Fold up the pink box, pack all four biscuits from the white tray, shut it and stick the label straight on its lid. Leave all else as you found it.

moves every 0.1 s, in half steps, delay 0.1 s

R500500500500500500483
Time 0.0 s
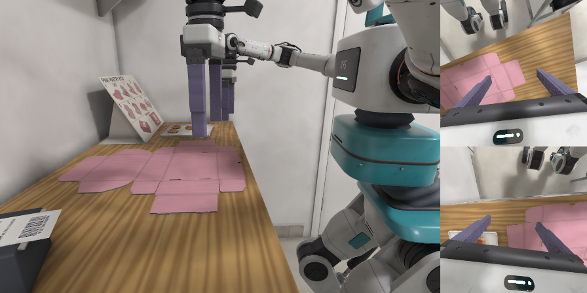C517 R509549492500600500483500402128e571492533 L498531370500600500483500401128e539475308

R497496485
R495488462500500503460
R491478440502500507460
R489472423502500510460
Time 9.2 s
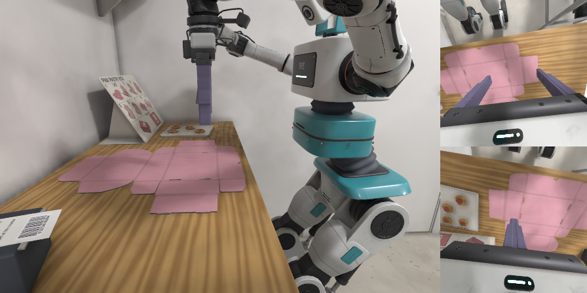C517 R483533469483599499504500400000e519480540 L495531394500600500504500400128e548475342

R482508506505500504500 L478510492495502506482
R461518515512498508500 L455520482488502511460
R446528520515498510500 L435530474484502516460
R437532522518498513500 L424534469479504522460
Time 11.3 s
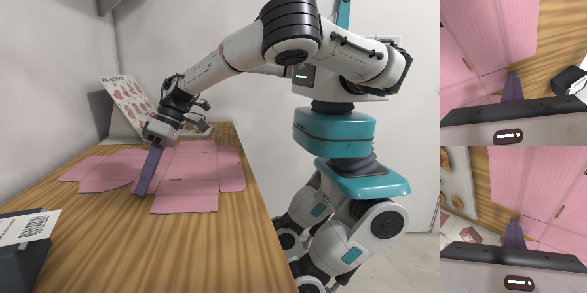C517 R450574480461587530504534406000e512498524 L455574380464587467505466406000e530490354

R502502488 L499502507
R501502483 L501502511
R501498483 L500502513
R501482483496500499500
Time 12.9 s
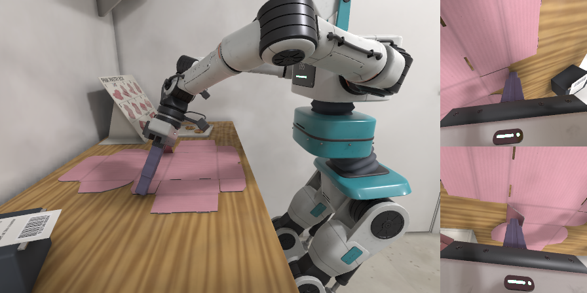C517 R451567450463592485505486401000e512501526 L455574381465587466505465406000e530490355

R502552467484500500500 L499502507
R501530483 L499502510
R502516491 L498498512
L497480516506502500500
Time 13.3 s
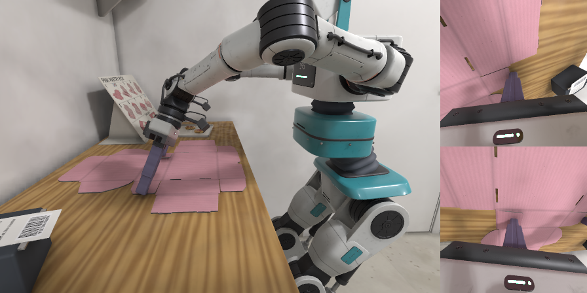C517 R451572447463590479505480402000e511505527 L455574381465587465505465407000e529490355

L497460519510502501500
L498452524512502502500
L495456530514502502500e510478495
L496462539518502500500e510480495
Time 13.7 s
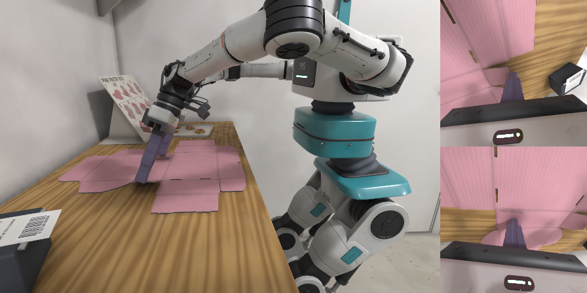C517 R451572447463591480505480402000e511505527 L455566383464588470505469405000e531488354

L495466546523502501500
L496476551526500501500
L495490559530500502500
L494514566534502503500
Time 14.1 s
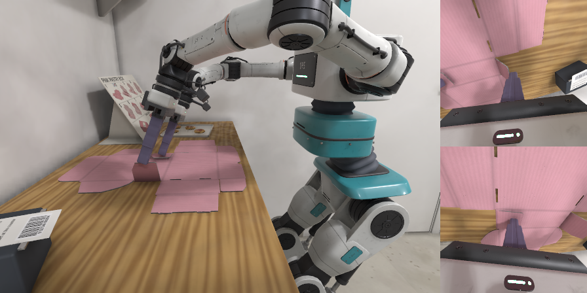C517 R451572447463590479505480402000e511505526 L454558395463592487505488401000e533486352

L493530567537500503500
L494544569537500503500e498534490
L495552561533500502500e499532492
L497556547524502499500
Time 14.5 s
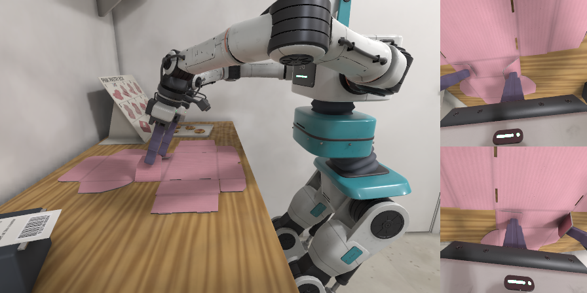C517 R451572446463590479505479402000e511505526 L454567409462592511505514401000e532493350

R503510497 L496548533516502500500
R502482504 L497500510
R501448514504500498500 L500446487497500500500
R497418537516500500500 L503418466484500500500
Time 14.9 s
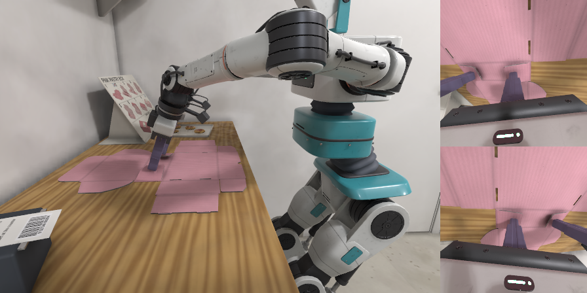C517 R451567448463591480505481402000e512502527 L453567411462591516505520402000e533494349

R503412555527500499500 L511414447473500498500e509446505
R526430577541500492500 L536432426461498488500e511440509
R557454593547502482500 L567456415455496475500e509450511
R595484586543506465500 L602486426463494461500e507464511
